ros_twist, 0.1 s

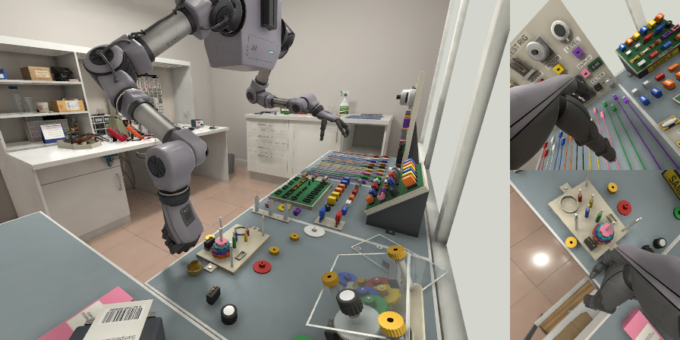R 145 -531 49, -62 -11 -78, 74 22 -63, 19, tips 15 23 124, 23 70 126, 5 44 74, -11 40 66, -27 38 60. L 289 320 190, 24 0 -97, -97 0 -24, 96, tips 15 12 123, 26 -105 124, 5 -106 125, -16 -106 122, -40 -102 103. Base. Camera 576 -824 391, -52 80 -31, 84 54 -1

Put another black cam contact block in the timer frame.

right_twist: {linear: {x: 0.028, y: -0.018, z: 0.009}, angular: {x: 0.34, y: -0.14, z: 0.60}}
right_gripper: {position: 0.019}
right_thumb: {thumb_x: 0.000, thumb_y: 0.000, thumb_z: 0.000}
right_index: {index_x: 0.000, index_y: 0.000, index_z: 0.000}
right_middle: {middle_x: 0.000, middle_y: 0.000, middle_z: 0.000}
right_ring: {ring_x: 0.000, ring_y: 0.000, ring_z: 0.000}
right_little: {little_x: 0.000, little_y: 0.000, little_z: 0.000}
left_twist: {linear: {x: 0.000, y: 0.000, z: 0.000}, angular: {x: 0.00, y: 0.00, z: 0.00}}
left_gripper: {position: 0.096}
left_thumb: {thumb_x: 0.000, thumb_y: 0.000, thumb_z: 0.000}
left_index: {index_x: 0.000, index_y: 0.000, index_z: 0.000}
left_middle: {middle_x: 0.000, middle_y: 0.000, middle_z: 0.000}
left_ring: {ring_x: 0.000, ring_y: 0.000, ring_z: 0.000}
left_little: {little_x: 0.000, little_y: 0.000, little_z: 0.000}
cmd_vel: {linear: {x: 0.000, y: 0.000}, angular: {z: 0.00}}
